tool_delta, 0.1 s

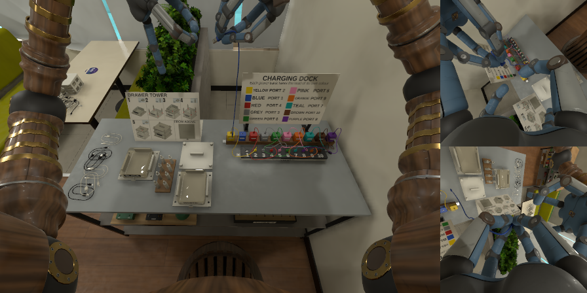R 10 195 508, -69 72 4, -52 -53 67, 8, tips 0 -16 178, 10 -1 178, 1 13 179, -18 -1 179. L -61 198 499, 71 70 0, 3 -3 -100, 40, tips 0 30 163, 146 0 158, 0 -30 163, -146 0 158. Base. Head 0 54. Camera 886, 0 81 58, 100 0 0

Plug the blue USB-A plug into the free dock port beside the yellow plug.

R500500500500500500492t500503499i496501498m500495497r506501497 L487505513500506506501t500500500i499500501m500500500r500500501 B500500500 E500500
